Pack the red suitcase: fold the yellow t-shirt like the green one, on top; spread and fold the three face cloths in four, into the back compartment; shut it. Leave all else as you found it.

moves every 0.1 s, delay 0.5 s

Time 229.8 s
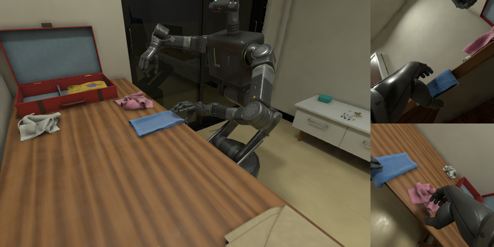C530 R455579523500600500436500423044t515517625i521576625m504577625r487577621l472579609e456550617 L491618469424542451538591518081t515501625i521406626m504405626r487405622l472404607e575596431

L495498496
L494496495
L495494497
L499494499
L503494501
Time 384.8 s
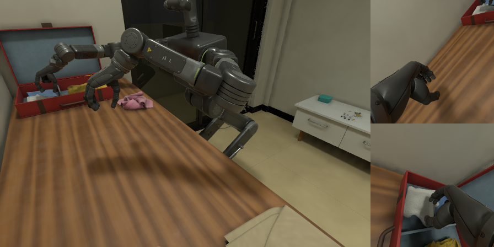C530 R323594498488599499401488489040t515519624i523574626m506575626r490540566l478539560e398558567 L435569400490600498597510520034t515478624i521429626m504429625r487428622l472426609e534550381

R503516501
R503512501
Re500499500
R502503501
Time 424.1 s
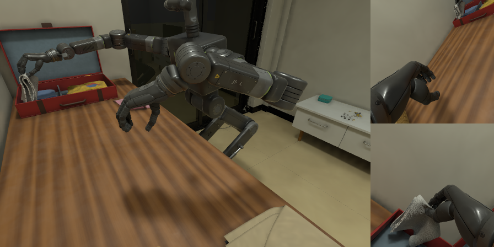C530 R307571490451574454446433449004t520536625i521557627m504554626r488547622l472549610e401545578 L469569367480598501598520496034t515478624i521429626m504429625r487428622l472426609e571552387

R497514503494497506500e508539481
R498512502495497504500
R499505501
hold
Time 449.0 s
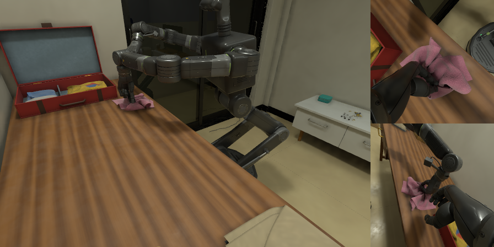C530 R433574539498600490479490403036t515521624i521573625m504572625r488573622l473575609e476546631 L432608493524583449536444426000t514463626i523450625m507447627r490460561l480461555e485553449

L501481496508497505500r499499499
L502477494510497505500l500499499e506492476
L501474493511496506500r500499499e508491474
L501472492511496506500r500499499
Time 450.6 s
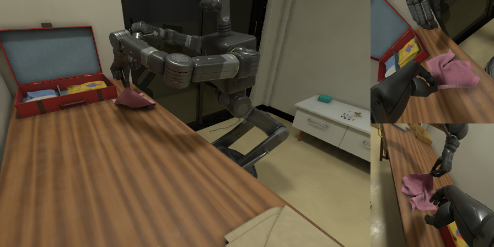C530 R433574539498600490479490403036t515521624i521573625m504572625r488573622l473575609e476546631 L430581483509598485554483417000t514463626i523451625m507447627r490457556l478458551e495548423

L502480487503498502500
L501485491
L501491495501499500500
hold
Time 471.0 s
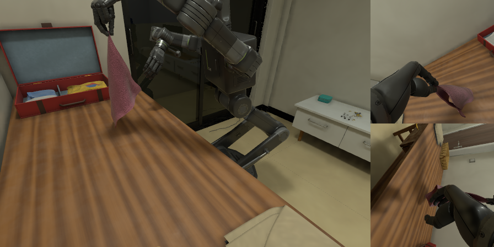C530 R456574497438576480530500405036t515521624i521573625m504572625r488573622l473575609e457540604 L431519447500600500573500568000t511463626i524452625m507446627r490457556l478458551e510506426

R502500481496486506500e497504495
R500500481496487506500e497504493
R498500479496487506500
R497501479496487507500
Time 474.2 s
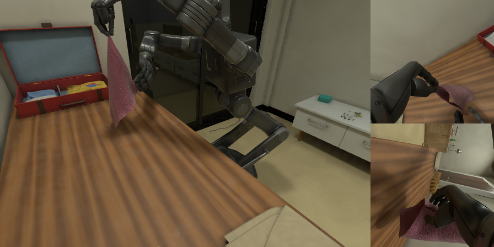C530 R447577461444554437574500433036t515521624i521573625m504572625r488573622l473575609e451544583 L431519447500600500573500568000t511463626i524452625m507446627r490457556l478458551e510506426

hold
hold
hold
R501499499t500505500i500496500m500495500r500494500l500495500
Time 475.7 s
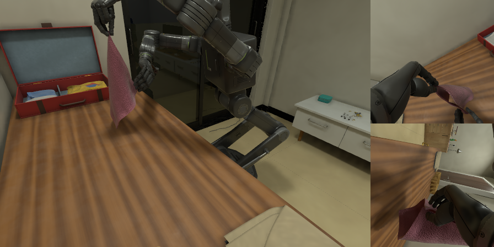C530 R448577460444554437574500433020t515529624i521565625m504563625r488561622l472565609e451543582 L431519447500600500573500568000t511463626i524452625m507446627r490457556l478458551e510506426

Rt500504500i500496500m500495500r500494499l500495500
Rt500505500i500496500m500495500l500495500
Rt500505500i500496500m500495500l501494500
Rt500506500i500495500m500494500
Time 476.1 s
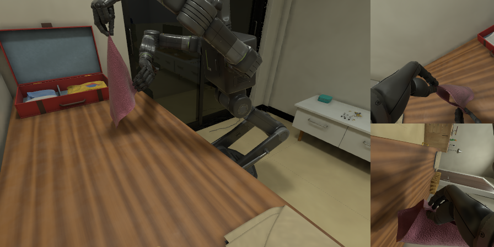C530 R448576459444554437574500433010t515534624i521561625m504557625r488554622l472559609e451543581 L431519447500600500573500568000t511463626i524452625m507446627r490457556l478458551e510506426

Rt500508500i500494500m500495499
Rt500504499i500493499
Ri500492498l500499500
Rt501510497i500495498m501495497
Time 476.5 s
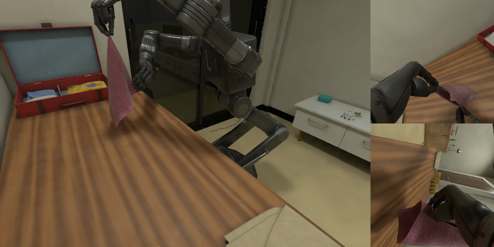C530 R448576459444554437574500433002t515537625i521556625m504552626r487548621l472553609e451543581 L431519447500600500573500568000t511463626i524452625m507446627r490457556l478458551e510506426

Rt501516496i499494498m501494497
Rt501520494i499492497m501493497
hold
Rt501519494
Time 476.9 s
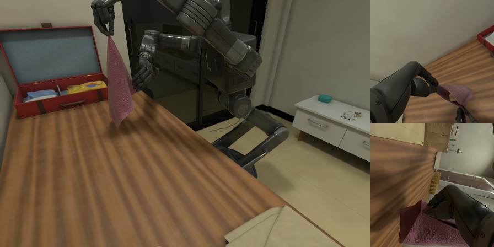C530 R448577459444554437574500433001t515537627i521554627m503551627r488547621l473549609e451543581 L431519447500600500573500568000t511463626i524452625m507446627r490457556l478458551e510506426

hold
hold
hold
hold
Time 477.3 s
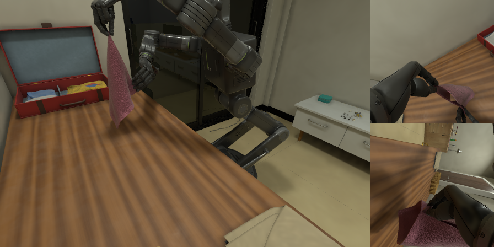C530 R448577459444554437574500433000t515537626i521553626m504550627r488547621l473549609e451543581 L431519447500600500573500568000t511463626i524452625m507446627r490457556l478458551e510506426

hold
hold
hold
hold
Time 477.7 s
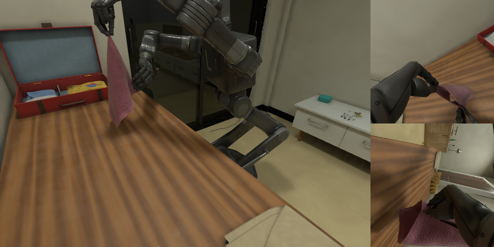C530 R448577459444554437574500433000t515537626i522553626m504550628r488547621l473549609e451543581 L431519447500600500573500568000t511463626i524452625m507446627r490457556l478458551e510506426

hold
hold
hold
hold
hold
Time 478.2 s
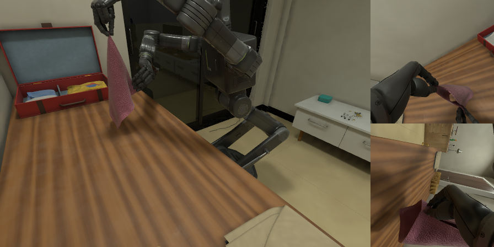C530 R448577459444554437574500433000t515537626i522553626m504550628r488547621l473549609e451543581 L431519447500600500573500568000t511463626i524452625m507446627r490457556l478458551e510506426

hold
R505496501501501499500 L502497498
R510492500502501498500 L503494494
R515487499503502496500 L505492490
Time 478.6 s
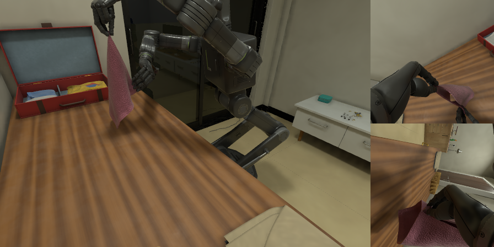C530 R448577459444554437574500433000t515537626i522553626m504550628r488547621l473549609e451543581 L431519447500600500573500568000t511463626i524452625m507446627r490457556l478458551e510506426

R518484499504502495500 L506491487501501500500
R520483499504503495500 L506491485e507496495
R520482499504503495500 L506492485500501499500
R520484498505502495500 L507494485500501499500
R520482498504502495500 L507496485500502499500
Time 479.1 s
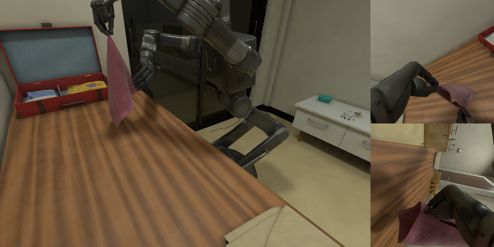C530 R450575459444556439574500432000t515537626i522553626m504550628r488547621l473549609e451542581 L431518445500600500573500568000t511463626i524452625m507446627r490457556l478458551e510506426

R520483498504502495500 L508498484
R520483499504503495500 L508501485500501500500
R519483499504503495500 L509504486501501500500
R520483498504503495500 L508506487501502499500
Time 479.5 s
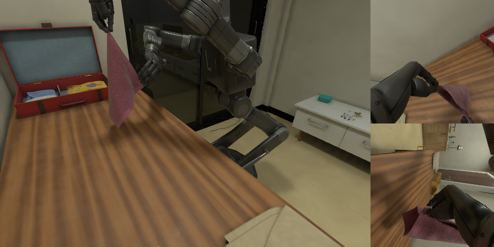C530 R457569459446563444571498429000t515537626i522553626m504550628r487547621l473549609e451537578 L433516440501600501574499567000t511463626i524452625m507446627r490457556l478458551e513504423

R519483498504502495500e506481489 L508507487
R519483498505502495500e505483489 L508508489
R518482499505503495500e506484489 L508509489500501500500
R519482499504503494500e506485490 L508511490
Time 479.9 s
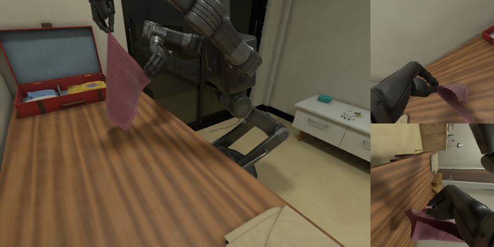C530 R465563458449570450568498427000t515537626i522553626m504550628r487547621l473549609e452531574 L436516433501600501575498566000t511463626i524452625m507446627r490457556l478458551e516505419

R518482499504502495500 L507510490
R519482498504502495500 L508510491500501500500
R519483498504503495500 L508512492
R519483497504503494500 L508511492501501499500
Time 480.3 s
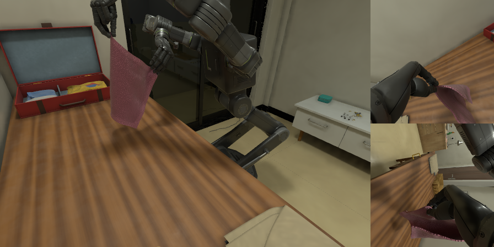C530 R471558457452575455566498425000t515537626i522553626m504550628r488547621l473549609e455524570 L439518429502600502576497565000t511463626i524452625m507446627r490457556l478458551e519508413

R519484497505503494500 L509511493501501499500
R520485497505503494500 L510512494
R520485496505503493500 L510513495500501500500
R521487495506504492500 L510512496
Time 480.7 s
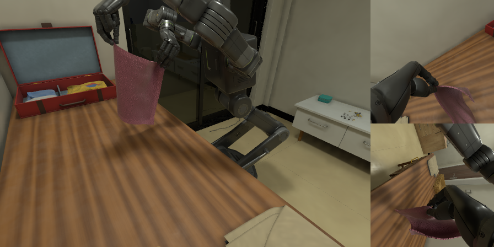C530 R480551456457582462563498422000t515537626i522553626m504550628r488547621l473549609e457518565 L442524424502600502577497564000t511463626i524452625m507446627r490457556l478458551e522511408

R521488494506504492500 L509512497500501500500
R521489493506504492500 L509513497
R520490492506504492500 L509513497500501499500
R520491491507504492500e513491479 L509513499
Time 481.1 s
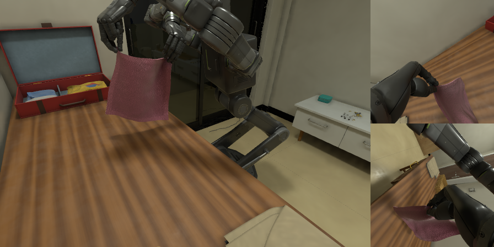C530 R487545455462587470559498420000t515537626i522553626m504550628r488547621l473549609e460513560 L445529420503600503578496563000t511463626i524452625m507446627r490457556l478458551e525515403

R516493493506503493500 L508510500e508504494
R512496495504502495500 L506507501
L503502501
hold
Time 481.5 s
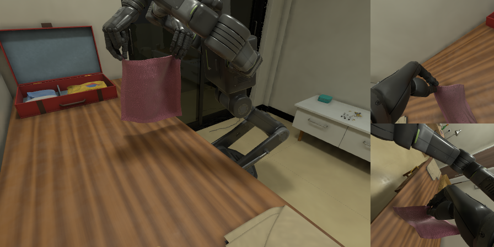C530 R496541452471593479555498416000t515537626i522553626m504550628r488547621l473549609e464509553 L448535419503600503579496562000t511463626i524452625m507446627r490457556l478458551e529519399

R500499501
hold
hold
hold
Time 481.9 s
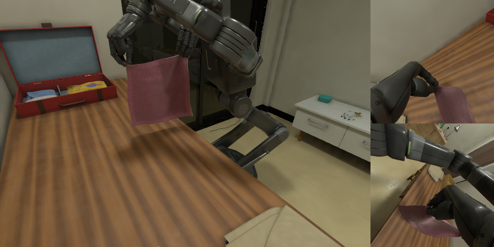C530 R502539449479597487552500414000t514538626i522553626m504551628r488547621l473549609e468506546 L451539418504600503579495561000t511463626i524452625m507446627r490457556l478458551e532520396

hold
R501499503 L501498503
hold
R501498503500501500500
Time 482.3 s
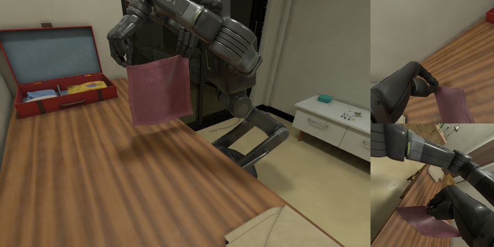C530 R502539449479597487551500414000t514538626i522553626m504551628r488547621l473549609e468506546 L451539418504600503579495561000t511463626i524452625m507446627r490457556l478458551e532521396

hold
hold
R500499501
hold
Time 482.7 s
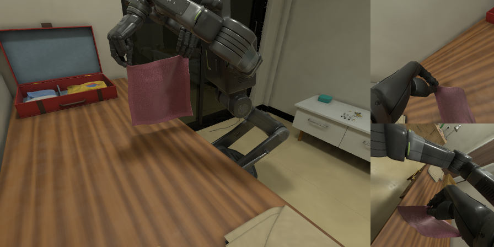C530 R502539449479597487551500414000t514538626i522553626m504551628r487547621l473549609e468506546 L451539418504600503579495561000t511463626i524452625m507446627r490457556l478458551e532521396

hold
hold
hold
hold
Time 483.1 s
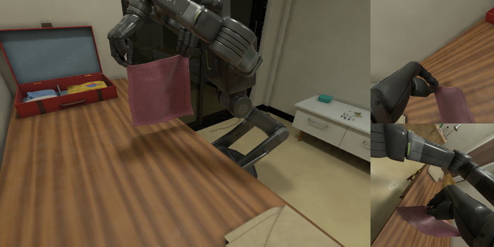C530 R502539450479597487551500414000t514538626i522553626m504551628r488547621l473549609e468506546 L451539418504600503579495561000t511463626i524452625m507446627r490457556l478458551e532521396

hold
hold
hold
hold
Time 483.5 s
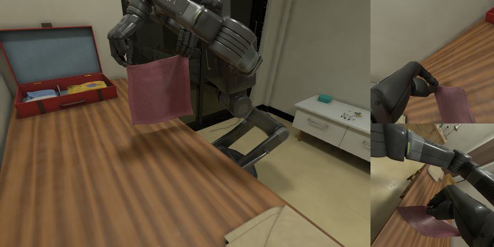C530 R502539450479597488551500414000t514538626i522553626m504551628r488547621l473549609e468506546 L451539418504600503579495561000t511463626i524452625m507446627r490457556l478458551e532521396

hold
hold
hold
hold
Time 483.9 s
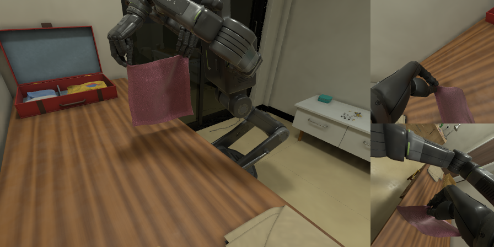C530 R502539450479597488551500414000t514538626i522553626m504551628r488547621l473549609e468506546 L451539418504600503579495561000t511463626i524452625m507446627r490457556l478458551e532521396

hold
hold
hold
hold
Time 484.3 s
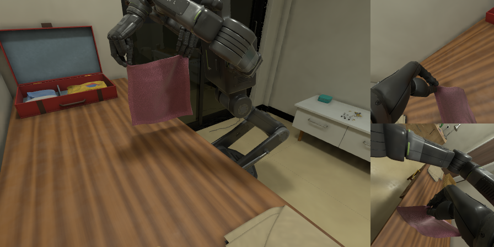C530 R502539450479597487551500414000t514538626i522553626m504551628r488547621l473549609e468506546 L451539418504600503579495561000t511463626i524452625m507446627r490457556l478458551e532521396

hold
hold
hold
hold
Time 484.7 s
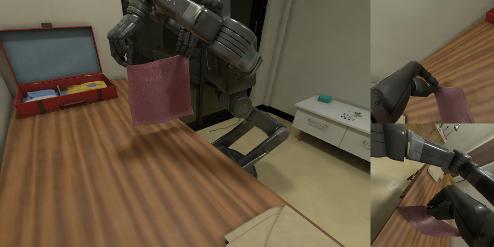C530 R502539450479597487551500414000t514538626i522553626m504551628r488547621l473549609e468506546 L451539418504600503579495561000t511463626i524452625m507446627r490457556l478458551e532521396

hold
hold
hold
hold
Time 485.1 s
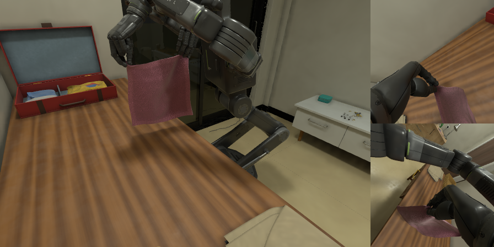C530 R502539450479597487551500414000t514538626i522553626m504551628r488547621l473549609e468506546 L451539418504600503579495561000t511463626i524452625m507446627r490457556l478458551e532521396

hold
hold
hold
hold
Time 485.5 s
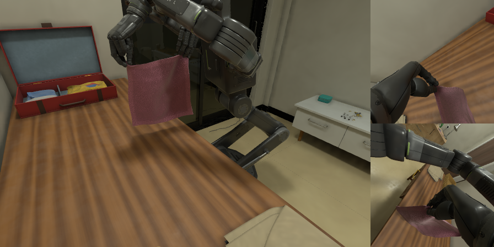C530 R502539450479597487551500414000t514538626i522553626m504551628r488547621l473549609e468506546 L451539418504600503579495561000t511463626i524452625m507446627r490457556l478458551e532521396

hold
hold
hold
hold
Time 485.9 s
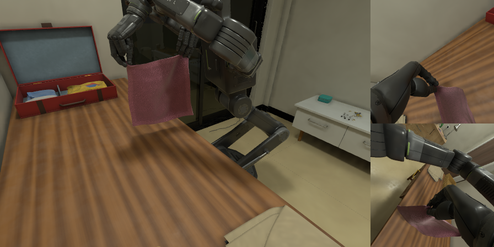C530 R502539450479597487551500414000t514538626i522553626m504551628r488547621l473549609e468506546 L451539418504600503579495561000t511463626i524452625m507446627r490457556l478458551e532521396

R501507502498500499500 L501506502
R502515503497500498500 L501514502498500499500
R501525504495500497500 L501525502497500498500
R501530504493500496500 L500530503496500498500
R499534506493500495500e484520514 L499533505496500498500
R497533509493500496500e485519516 L497532509496500498500e494509500
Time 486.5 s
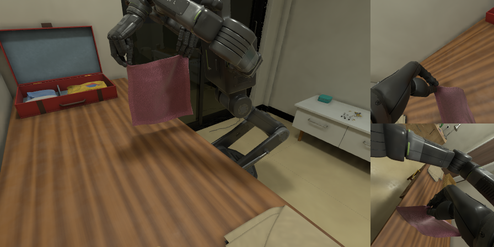C530 R502539450479597487551500414000t514538626i522553626m504551628r488547621l473549609e468506546 L451539418504600503579495561000t511463626i524452625m507446627r490457556l478458551e532521396

R493530514494500497500e485519520 L494530514496500497500e489506504
R490528518495500497500e485521524 L490527519496500497500e483503507
R488525522495500497500e485522528 L487525522496500497500
R486523524495500497500e487522531 L486523524496501498500e485504507
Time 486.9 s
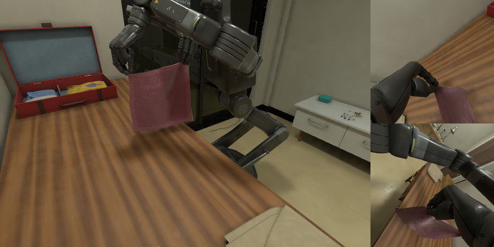C530 R502546450481597483551495414000t514538626i522553626m504551628r487547621l473549609e464511549 L451546418506600500579495561000t511463626i524452625m507446627r490457556l478458551e532524395

R485522526496500497500e488524533 L486521525496500498500
R485519525496500497500e491523532 L486518525496500498500
R486519526496500497500e493523534 L485518527496500498500
R485520527496500498500 L485520527497500498500
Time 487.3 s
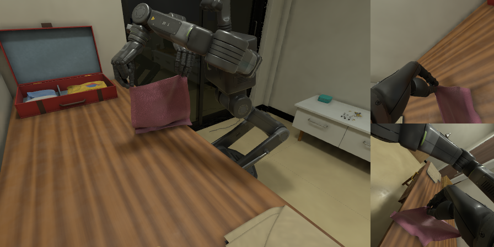C530 R500559453486596474550484415000t514538626i522553626m504551628r487547621l473549609e458518557 L450559422509599495579496562000t511463626i524452625m507446627r490457556l478458551e528527396

R485519527496500498500 L484519526497500498500
R485519526496500497500 L485518526497500498500
R486520525496500497500 L486520525496500498500
R486522525496500497500 L486520525496500499500
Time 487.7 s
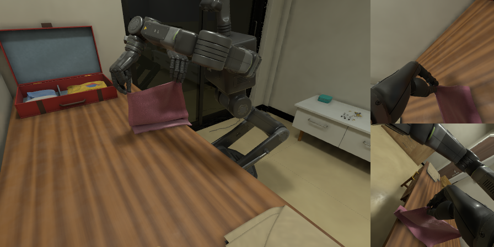C530 R494569463491594468549476416000t514538626i522553626m504551628r487547621l473549609e453527569 L443569432513599489579497562000t511463626i524452625m507446627r490457556l478458551e518527402

R487522524496500498500 L486522524497500499500
R486524524496500498500 L486522523497500499500
R487523523496499497500 L487523522497500498500
R487523522496500497500 L487522522497500498500
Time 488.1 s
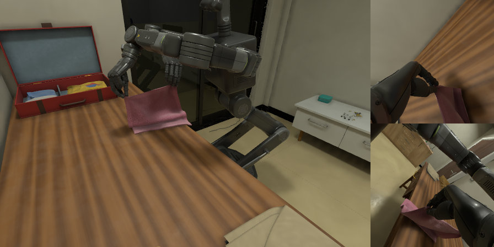C530 R488577473494592462548469418000t514538626i522553626m504551628r487547621l473549609e452537584 L437577442516598485579497562000t511463626i524452625m507446627r490457556l478458551e508529411

R486523523496500497500 L487523523497500498500
R486523523496500498500 L486522523497500499500
R486522524496500498500e519526528 L486522524496500499500
R486521524495500498500e521525526 L486520524496500499500
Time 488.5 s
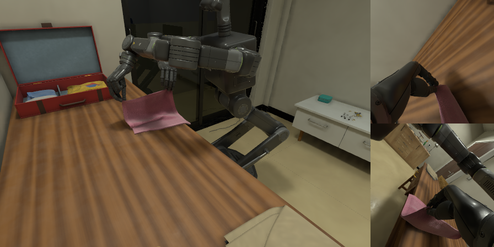C530 R482586483497590457547463420000t514538626i522553626m504551628r487547621l473549609e454549598 L431586451518596480579498562000t511463626i524452625m507446627r490457556l478458551e499533420

R485518525495500497500e522522526 L486518525497500498500
R485517526496500497500 L485516526497501498500
R484514527497500498500 L484513527e488522541
R484511526 L484510527498500500500e492527540
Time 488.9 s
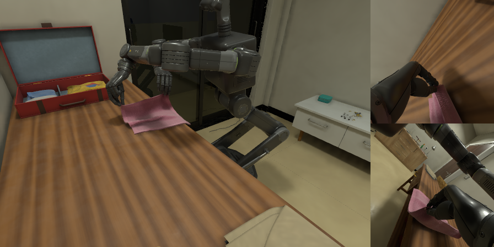C530 R477594490501588452546457422000t514538626i522553626m504551628r487547621l473549609e460561610 L426594459521595477578498562000t511463626i524452625m507446627r490457556l478458551e492539431

R487506521 L487507521e495525533
R491503515 L491504515e497518526
R495501508 L496501507
R499500502500500500500
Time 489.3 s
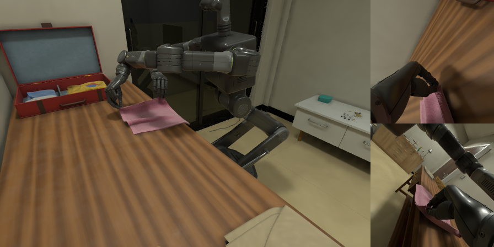C530 R470603502505584446543450425000t514538626i522553626m504551628r487547621l473549609e469570620 L420603470524593471578499562000t511463626i524452625m507446627r490457556l478458551e486544446

hold
hold
hold
hold
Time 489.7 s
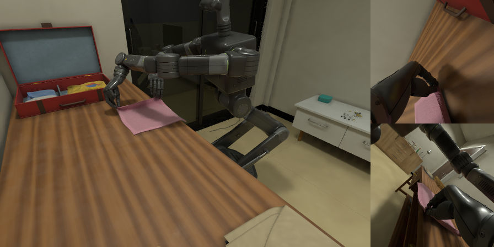C530 R465607510505583444543448426000t514538626i522553626m504551628r487547621l473549609e474572626 L414607479524592470578500562000t511463626i524452625m507446627r490457556l478458551e484553459

hold
R501499498 L501499498
hold
L501499498
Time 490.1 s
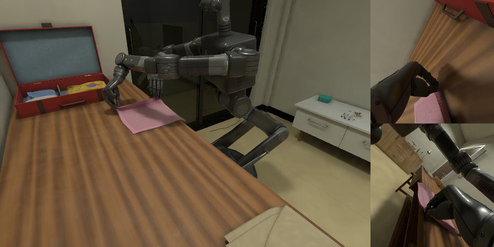C530 R464607511505583444543448426000t514538626i522553626m504551628r487547621l473549609e475572626 L413607480524592470578500562000t511463626i524452625m507446627r490457556l478458551e484554460

hold
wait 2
R503492498503500502500 L503492497502500500500
R504485496506500504500 L505486494504500502500
R507478491510499506500 L507479490506500504500
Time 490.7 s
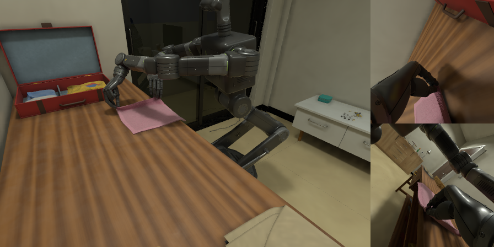C530 R464607511505583444543448426000t514538626i522553626m504551628r487547621l473549609e474572626 L413607479524592470578500562000t511463626i524452625m507446627r490457556l478458551e484554460

R510475486513499508500 L509476487507500505500
R512476482514500509500 L511475484509500505500
R514478479514500509500e475467472 L513478480511500506500
R515483477513500508500 L515483477511500506500
R516485475512500508500 L516486475511500507500
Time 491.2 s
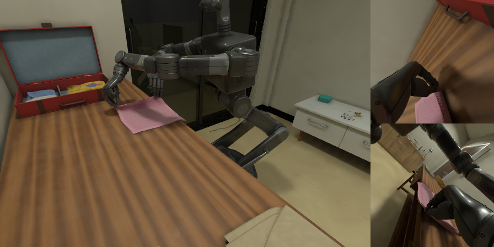C530 R465604510503586449545453424000t514538626i522553626m504551628r487547621l473549609e473570625 L414604478522594473578499562000t511463626i524452625m507446627r490457556l478458551e484553457

R517489475511501507500 L517489475510500506500
R517490475510501506500 L517490475510500506500
R518492475509501506500 L517491475510500506500
R518493474508500505500 L518494474510500506500e526504461
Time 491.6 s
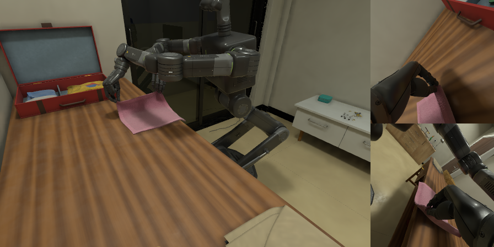C530 R469596504493594465550473417000t514538626i522553626m504551628r487547621l473549609e465559617 L418595472515598485579498562000t511463626i524452625m507446627r490457556l478458551e487549442

R518494473509500506500e489476452 L518495473509500506500
R518496473509500506500e493475449 L517497473509500506500
R518500474509500506500 L517501474509500505500
R517504475509500505500 L517505474509500505500
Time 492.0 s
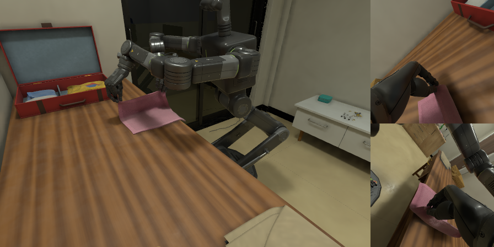C530 R474592494483597480551491414000t514538626i522553626m504551628r488547621l473549609e456549602 L424591463506600498579496561000t511463626i524452625m507446627r490457556l478458551e495550424

R516508476509500505500 L516508476509500505500
R516510477508500505500 L515510477509500505500
R516512477507500506500 L515513478508500505500
R515514478507500506500 L515514478508500505500
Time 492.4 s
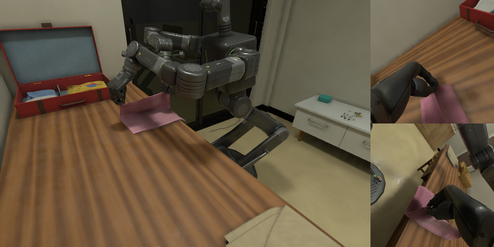C530 R481590484476597492551505414000t514538626i522553626m504551628r488547621l473549609e451539583 L430590453498599511579495561000t511463626i524452625m507446627r490457556l478458551e505552409

R514516479508500505500 L514516479508500505500
R514517481508500505500e512498459 L513517480509500506500
R513519482507500504500 L513519481510500506500
R512519484506500504500e511510466 L512519482509500506500
